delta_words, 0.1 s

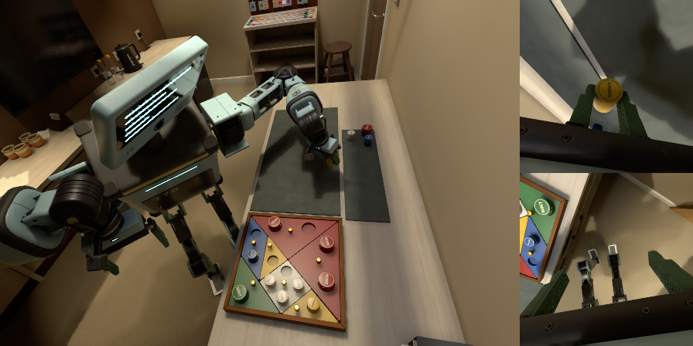R -369 494 271, 0 100 0, -87 0 -49, 110. L 161 689 706, 38 92 7, -59 19 78, 31. Base. Camera 767, -12 70 70, 98 17 0

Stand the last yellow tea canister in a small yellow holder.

R right 0 L left 5 up 7 near 16 tipnear 11 ccw 6 tipleft 6 close 8 B500500500
